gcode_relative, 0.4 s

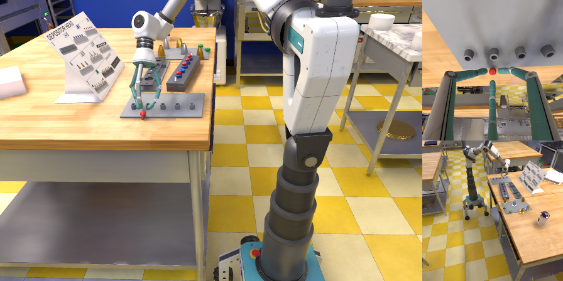R 493 -300 943, 7 54 -84, -80 53 28, 29, tips 0 -21 199, 18 10 200, -18 10 199. Base. Camera 280 666 1438, -2 -83 -56, -100 4 -2

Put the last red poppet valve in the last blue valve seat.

G91 G1 X1.3 Y6.2 Z-9.5 A0.0 B0.0 C0.0 S29.2
